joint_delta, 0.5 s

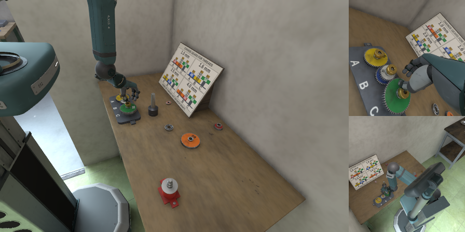R joints -39 57 131 -45 0, 364 269 78, 0 0 -100, 78 63 0, 23, tips 18 32 123, 24 70 125, 6 71 126. Torso joints 865. Base. Camera 373 -462 571, 24 73 -64, 97 -25 8

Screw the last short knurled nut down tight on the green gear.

R510498485517499507t492492500i500500500m500500500 B500500500
